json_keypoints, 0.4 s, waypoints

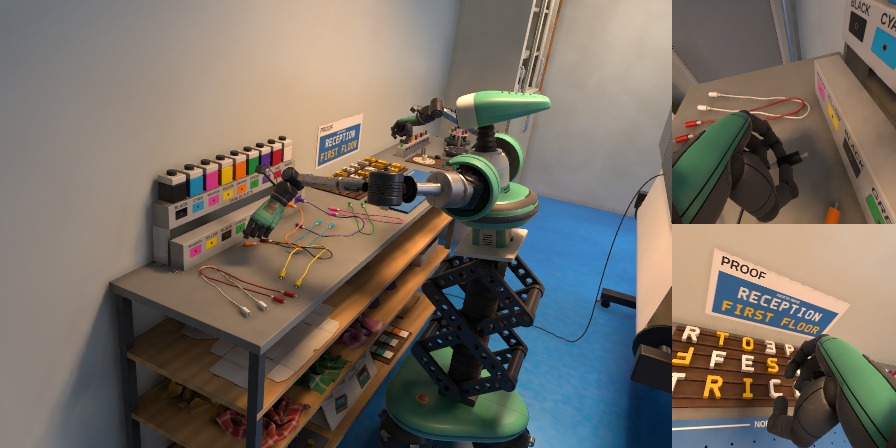R 490 -339 226, 24 11 -96, 89 -42 17, 12, tips 17 28 107, 17 66 108, 6 43 75, -10 41 66, -22 39 60. L 605 534 66, 40 7 -91, 19 -98 1, 1, tips 19 -36 106, 19 -58 107, 7 -46 62, -10 -43 55, -22 -42 51. Base. Camera -264 1748 756, 40 -83 -39, -88 -47 9
{"right": {"points": [461.4, -351.8, 342.2, 475.7, -331.8, 223.6, 504.3, -345.3, 229.2], "thumb": [17.1, 27.6, 106.6], "index": [17.3, 66.2, 107.9], "middle": [6.0, 43.2, 74.7], "ring": [-9.7, 40.5, 66.2], "little": [-21.5, 38.9, 59.7]}, "left": {"points": [556.0, 524.8, 175.1, 606.6, 523.3, 65.7, 602.5, 543.8, 65.6], "thumb": [18.9, -35.9, 106.0], "index": [18.8, -57.8, 107.1], "middle": [6.7, -45.7, 62.0], "ring": [-10.0, -43.1, 55.4], "little": [-21.8, -42.4, 50.7]}, "base": [0.0, 0.0, 0.000]}

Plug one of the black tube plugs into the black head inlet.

{"right": {"points": [461.6, -352.2, 343.1, 476.2, -332.2, 224.6, 504.8, -345.6, 230.2], "thumb": [17.1, 27.5, 106.6], "index": [16.8, 66.6, 107.6], "middle": [6.0, 43.2, 74.8], "ring": [-9.7, 40.8, 66.2], "little": [-20.5, 39.0, 59.7]}, "left": {"points": [566.8, 528.8, 147.5, 618.1, 527.3, 38.6, 614.4, 546.9, 38.4], "thumb": [21.0, -61.3, 87.9], "index": [23.6, -34.9, 90.1], "middle": [6.7, -45.7, 62.1], "ring": [-10.1, -43.4, 55.4], "little": [-21.4, -42.4, 51.0]}, "base": [0.1, 0.1, 0.000]}
